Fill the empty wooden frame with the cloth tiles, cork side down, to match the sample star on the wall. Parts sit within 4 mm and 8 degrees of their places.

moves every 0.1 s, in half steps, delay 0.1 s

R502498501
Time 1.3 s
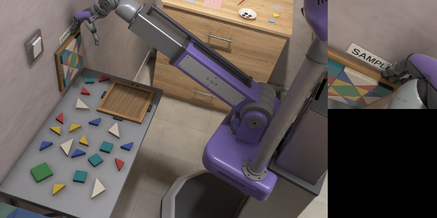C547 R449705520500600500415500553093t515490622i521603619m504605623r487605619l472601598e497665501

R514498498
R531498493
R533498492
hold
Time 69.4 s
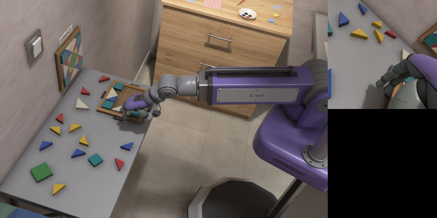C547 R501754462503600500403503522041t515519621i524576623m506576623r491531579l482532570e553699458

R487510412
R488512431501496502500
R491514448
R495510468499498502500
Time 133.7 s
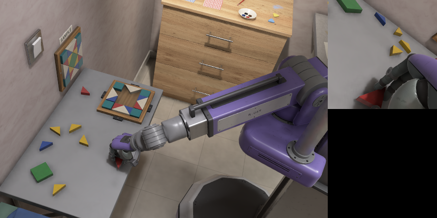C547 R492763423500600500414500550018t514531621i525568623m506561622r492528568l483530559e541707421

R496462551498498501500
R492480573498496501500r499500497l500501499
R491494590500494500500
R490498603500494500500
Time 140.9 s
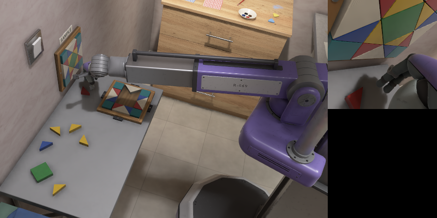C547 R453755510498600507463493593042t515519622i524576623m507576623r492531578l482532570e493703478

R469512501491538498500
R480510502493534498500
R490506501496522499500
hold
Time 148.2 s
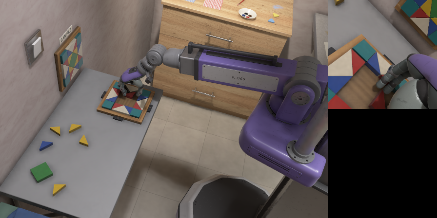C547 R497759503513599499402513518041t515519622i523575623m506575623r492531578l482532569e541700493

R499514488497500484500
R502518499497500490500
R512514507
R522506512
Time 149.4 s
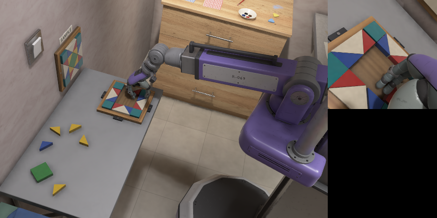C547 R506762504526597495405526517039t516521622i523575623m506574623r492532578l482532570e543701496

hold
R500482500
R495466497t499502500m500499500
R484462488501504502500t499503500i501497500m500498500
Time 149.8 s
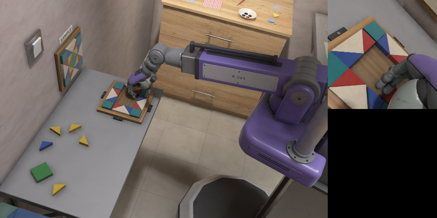C547 R506761504526597495405526517039t516521622i523575623m506574623r492532578l482532570e543700496

R472468477501508504500t500505499i500499500r500500499
R455482461502512506500t500501500i500501500m500499500
R439492447502514508500i500499500m500499500
R428498438503516510500t500504499m500498499
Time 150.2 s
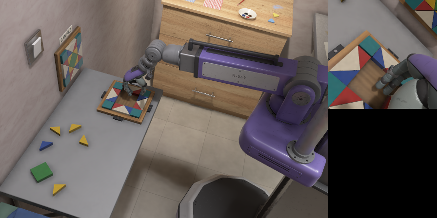C547 R500755499523597495405524522034t515524622i523573623m506572623r492532578l482532570e539696491

R420498434501518512500t500499500i500500501m500499500
R420498432501520512500t500499500i500501500m500501500
R420498432503520512500i500499500m500501501
R420498432505520511500
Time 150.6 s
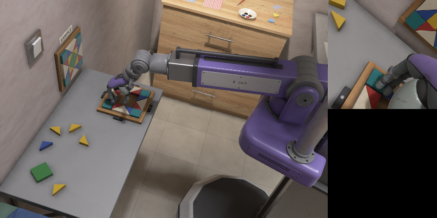C547 R484755486516599494408517535033t515524622i524574623m506571622r492532578l482532570e527697478

R420498432505520511500
R420498432503520512500
R420498432503518512500
R422498431505518509500
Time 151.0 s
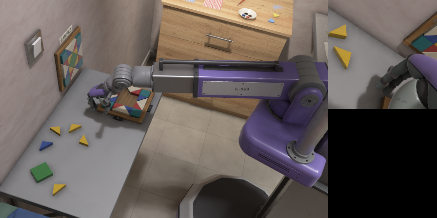C547 R466755471508600496413509548034t515523622i524572623m506572623r492532578l482532570e513699462

R420498432505520509500
R420498432505520511500
R419498430507520510500
R421500429507518508500
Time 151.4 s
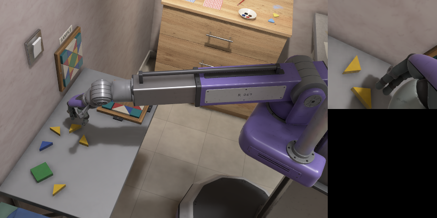C547 R448755457502600499420502560034t515523622i524572623m506572623r492532578l482532570e497700445

R420502432507518508500
R428506438507518508500
R434510444507516508500
R450512456504512507500
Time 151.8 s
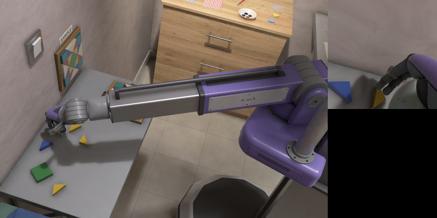C547 R432756443496600505429494570034t515523622i524572623m506572623r492532578l482532570e480703428

R466512470503508503500
R486506487
R497500497
hold
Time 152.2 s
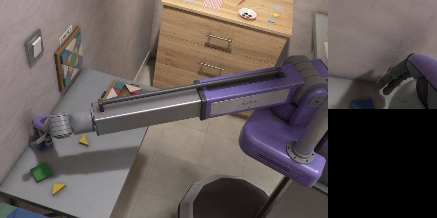C547 R423758436494600508434490575034t515523622i524572623m506572623r492532578l482532570e472707419

hold
hold
R502514501
R502528499501500502500
R502532499
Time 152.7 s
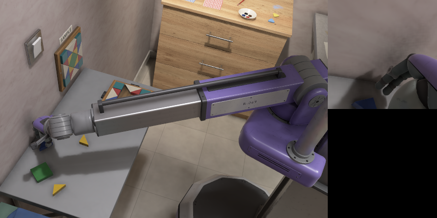C547 R423759436494600508434490575034t515523622i524572623m506572623r492532578l482532570e472708420

R502528499t500501500i500499500m500498500
R502518501t500505500i500496500m500494500
R502510501t500508500i500492500
Rt500509500i500492500m500494500
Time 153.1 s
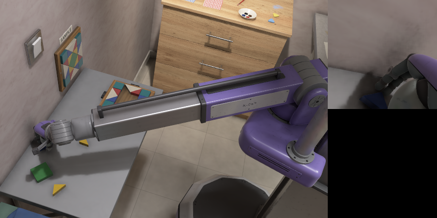C547 R423766436493599508434490575031t515524622i524571623m506570623r492532578l482532570e472714419

Rt500504500i500495500m500494500
R502498501t500503500i500495499m500494500
Rt500503499i500497500m500498499
Rt501512496i499494499m500495497r500499497l501500498
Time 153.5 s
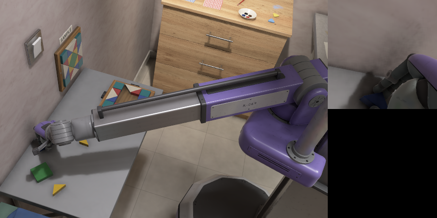C547 R423766436493599508434490575019t515530622i524564623m506564624r492532578l482532570e472714419

Rt502520492i498492498m499492496r500499496l502499496
Rt502521492i498490498m499490496r500499496
Ri498489497m499489496r500499496l502499496
Rm500489496r500499496l501499496
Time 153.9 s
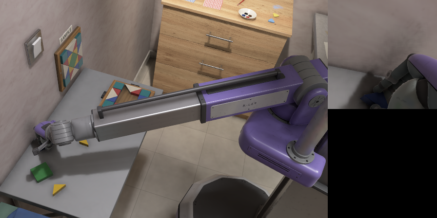C547 R423766436493599508434490575016t515533621i524563623m506564623r492531575l483531567e472714419

Ri498488497r500499496
Rr500499496l501499496
Rm500490496r500499496l501500497
R502488501
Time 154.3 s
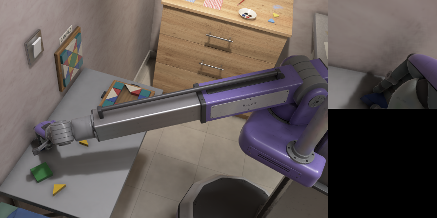C547 R423766436493599508434490575015t515532621i523562623m506563623r492530571l483530562e472714419

R502472501i499490497r500499496l501501498
R509458508500496500500
R520452519500484500500r500500496l500501498
R538460537500474500500
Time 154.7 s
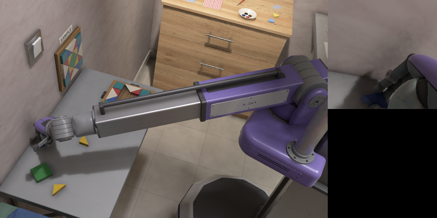C547 R424761437493599508432490573015t515532621i524562623m506563623r492528567l484530559e473710420

R556476555500468500500
R570492567500464500500r500500497l500500499
R576498576500460500500
R579498579500458500500
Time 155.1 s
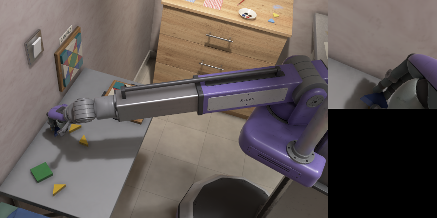C547 R436757448492599506417490554015t515532621i524562623m506563623r492529565l483531557e487705434

R581496578500460500500
R582496580502460499500
R582498580502460499500
R580500581502460499500
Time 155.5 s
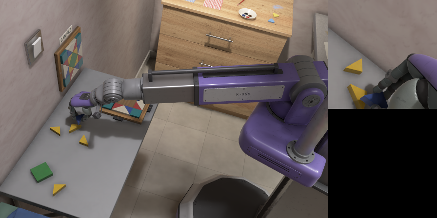C547 R452757465490599505405489528015t515532621i524562623m506563623r492529564l483531556e507705455

R580498581502458499500
R580498581500458500500
R581498578500458500500
R581498578502458499500
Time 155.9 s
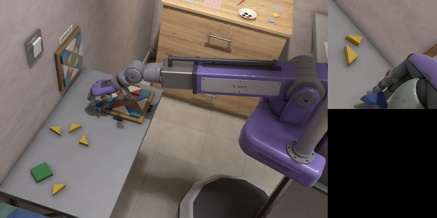C547 R467757479489599502401489503015t515532621i524562623m506563623r492529564l483531556e524705477

R579498579502458499500
R574498576502460499500
R571498571500462500500
R559502558500464500500
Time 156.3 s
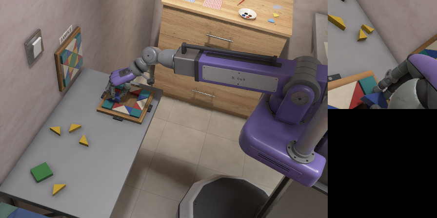C547 R485757497488599500405489470015t515532621i524562623m506563623r492529564l483531556e537704497

R543508542501470498500
R526510526501478498500
hold
hold
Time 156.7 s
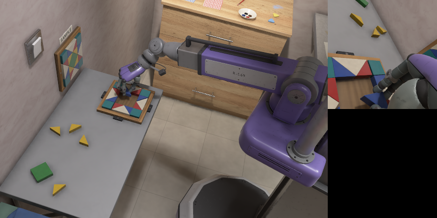C547 R492758505488599498412489453015t515532621i524562623m506563623r492529564l483531556e542705509

hold
R502510501499502496500
R501520502498502494500
R501524502499502496500
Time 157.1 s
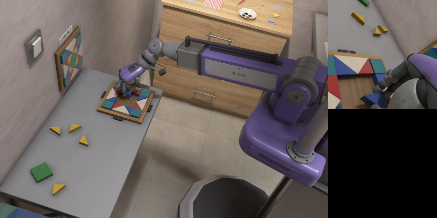C547 R493760505490600498412490454015t515532621i524562623m506563623r492529564l483531556e542706510

R501520502t502515494i498492498m500493497
R502514501t501505498i499497499m500498499
R502508499t500499500i500501500m500501500r500499500
Rr500499500
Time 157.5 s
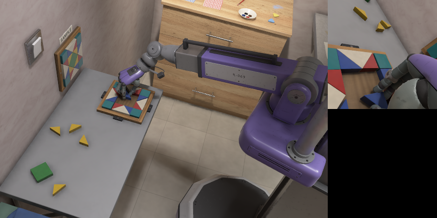C547 R492764505491600497412491454017t515531621i524562623m506564623r492529564l483531556e541710511

R502500499t500499500i500501500m500501500r500501500
R502500501i500501500m500501500r500501500
Rt500497500i500503500m500503500
Rt500495500i500506500m500506500r500500503l500500503
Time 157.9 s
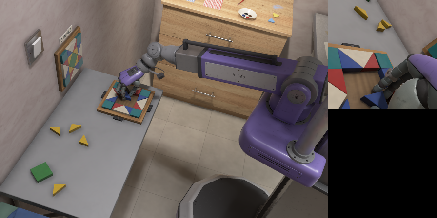C547 R492764505491600497412491454020t515530622i525564623m506565623r492529565l483531556e541710510

Ri499506500m500505500r499501505l500500509
Ri499503500m500502500r499501505l500500507
Rl499501509
R500488500502500493500r500501503
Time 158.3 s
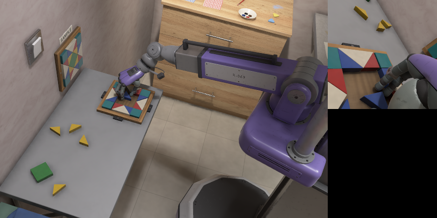C547 R492764505491600497412491454029t515526622i524570623m506570623r492529570l483530562e541710510

R499468498507500481500t500499501r500501503l500501505
R505464490511500474500r500501503l501501504
R516474477514500471500r499501503
R523490470514500471500r499501503
